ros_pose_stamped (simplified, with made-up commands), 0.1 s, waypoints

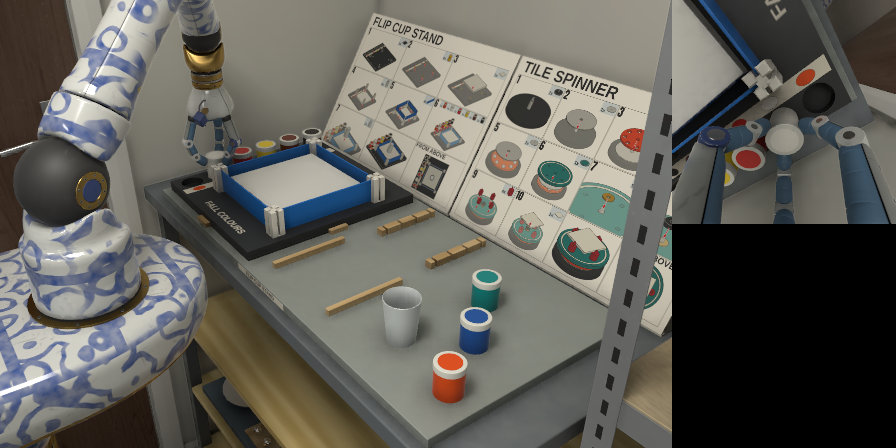R 423 372 78, 0 2 -100, -40 91 1, 36, tips 0 -26 146, 23 13 146, -23 14 146. Base. Camera -85 -847 644, 47 73 -49, 83 -56 -3
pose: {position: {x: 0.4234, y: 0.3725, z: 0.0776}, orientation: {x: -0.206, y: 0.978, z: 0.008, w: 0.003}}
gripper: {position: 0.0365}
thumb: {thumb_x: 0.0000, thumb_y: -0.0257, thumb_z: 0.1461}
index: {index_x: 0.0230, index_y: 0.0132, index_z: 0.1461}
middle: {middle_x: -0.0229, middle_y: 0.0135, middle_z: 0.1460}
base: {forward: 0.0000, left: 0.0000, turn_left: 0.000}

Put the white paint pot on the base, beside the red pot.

pose: {position: {x: 0.4235, y: 0.3725, z: 0.0701}, orientation: {x: -0.206, y: 0.978, z: 0.008, w: 0.004}}
gripper: {position: 0.0220}
thumb: {thumb_x: 0.0000, thumb_y: -0.0132, thumb_z: 0.1411}
index: {index_x: 0.0072, index_y: 0.0048, index_z: 0.1391}
middle: {middle_x: -0.0071, middle_y: 0.0038, middle_z: 0.1389}
base: {forward: 0.0001, left: -0.0001, turn_left: 0.000}
